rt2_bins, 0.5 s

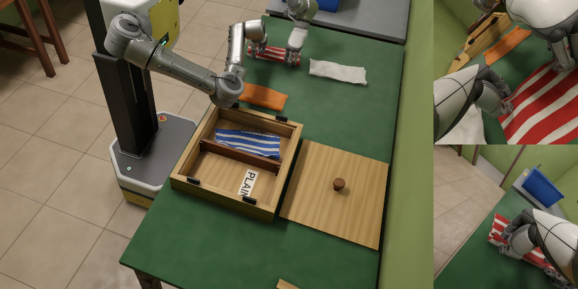R 412 289 18, 0 1 -100, -1 100 1, 10, tips 16 38 135, 25 65 136, 6 64 136, -11 66 131. L 569 303 20, 0 2 -100, 0 100 2, 17, tips 16 -32 134, 25 -62 135, 6 -69 135, -11 -63 132. Base. Camera 751 -1080 1064, -23 59 -77, 93 37 1

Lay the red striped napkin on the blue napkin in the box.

0 128 129 128 128 128 128 254 129 134 128 128 121 128 128 120 128 128 122 128 128 129 128 128 128 128 251 129 123 128 128 134 128 128 134 128 128 135 128 128 128 128
